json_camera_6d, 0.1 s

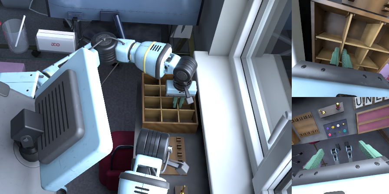R 1 241 1044, -7 61 79, 1 79 -61, 110. L 124 29 1480, -7 61 79, -100 -4 -6, 11. Base. Camera 1228, 7 -61 -79
{"right": {"position": [0.001, 0.241, 1.044], "rotation": [0.998, 0.038, 0.059, 0.006, 0.789, -0.615], "gripper": 0.110}, "left": {"position": [0.124, 0.029, 1.480], "rotation": [0.011, 0.790, -0.613, -0.997, -0.036, -0.064], "gripper": 0.011}, "base": [0.000, 0.000, 0.000]}

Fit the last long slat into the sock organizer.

{"right": {"position": [0.001, 0.241, 1.044], "rotation": [0.998, 0.038, 0.059, 0.006, 0.789, -0.615], "gripper": 0.110}, "left": {"position": [0.124, 0.029, 1.481], "rotation": [0.011, 0.790, -0.612, -0.997, -0.036, -0.064], "gripper": 0.021}, "base": [0.000, 0.000, 0.000]}
